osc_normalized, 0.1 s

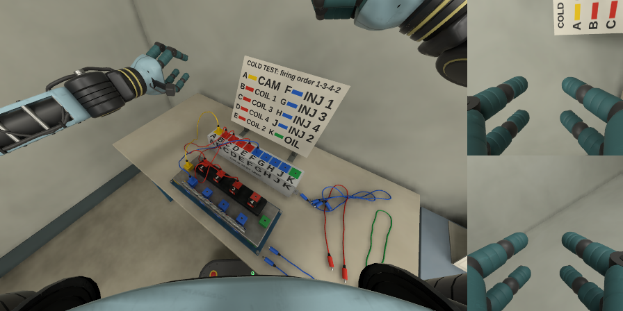R 449 -130 1468, 66 70 28, 17 -50 85, 30, tips 19 -23 131, 19 23 131, -19 22 131, -19 -22 131. L 598 133 1270, 85 -52 -11, -4 14 -99, 30, tips 19 23 131, 19 -24 131, -19 -24 131, -19 23 131. Base. Head -2 52. Camera 128 -3 1459, 61 -2 -79, -4 -100 0

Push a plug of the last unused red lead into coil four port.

[0.047, -0.003, -0.119, -0.087, 0.075, -0.008, 0.46, 0.000, 0.000, 0.000, 0.000, 0.000, 0.000, 0.000, 0.000, 0.000, 0.000, 0.000, 0.000, 0.000, 0.000, 0.000, 0.000, 0.000, 0.000, 0.45, 0.000, 0.000, 0.000, 0.000, 0.000, 0.000, 0.000, 0.000, 0.000, 0.000, 0.000, 0.000, 0.000, 0.000, 0.000, 0.000, 0.000]
